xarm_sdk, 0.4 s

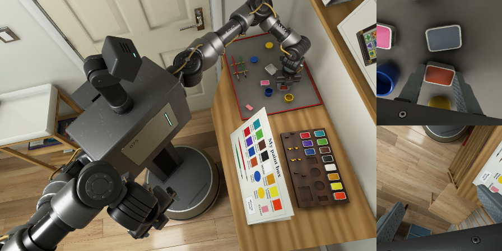R 354 -154 490, 0 0 -100, 0 100 0, 110. L 283 666 29, 0 0 -100, 76 65 0, 42. Base. Camera 533 -78 1178, -39 21 -90, 73 67 -16
right.set_servo_cartesian([353.8, -153.8, 490.4, 179.9, 0.1, -180.0])
right.set_gripper_position(850)
left.set_servo_cartesian([282.7, 665.9, 29.3, -179.7, 0.0, 130.3])
left.set_gripper_position(325)
base.move(0.0, 0.0, 0.0)

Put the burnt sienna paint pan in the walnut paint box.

right.set_servo_cartesian([353.9, -154.1, 490.4, 179.9, 0.1, -180.0])
left.set_servo_cartesian([282.6, 666.0, 29.2, -179.8, 0.0, 130.2])
left.set_gripper_position(273)
base.move(0.2, 0.0, 0.0)
